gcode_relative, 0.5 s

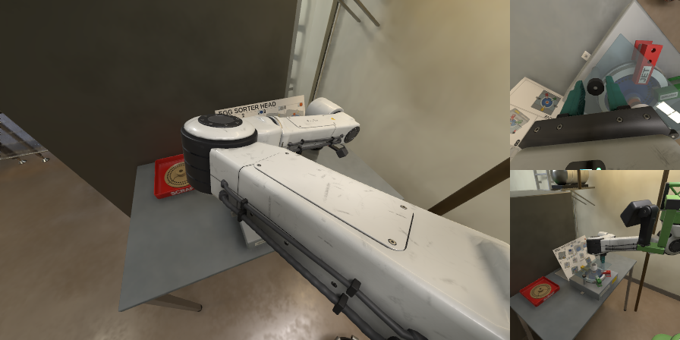R 770 -222 977, 0 0 -100, -58 81 0, 40. Base. Camera 509 154 1448, 57 -35 -75, -52 -85 0

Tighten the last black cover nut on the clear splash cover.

G91 G1 X0.3 Y0.2 Z-0.4 A0.0 B0.1 C61.3 S39.7
